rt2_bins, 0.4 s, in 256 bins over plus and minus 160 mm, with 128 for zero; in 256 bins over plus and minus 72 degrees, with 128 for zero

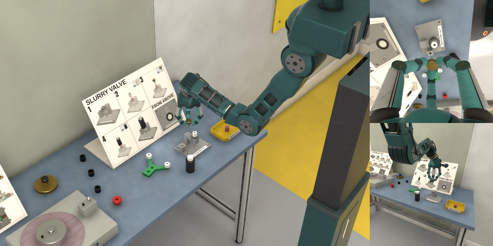R 529 -34 161, 1 0 -100, -67 74 0, 21, tips 0 -18 152, 17 10 152, -16 9 152. Base. Camera -454 1200 1497, 48 -59 -65, -78 -63 0

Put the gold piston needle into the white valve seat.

0 120 116 110 128 128 128 245 128 128 128 128 128 128 128 128 128 128 128 128
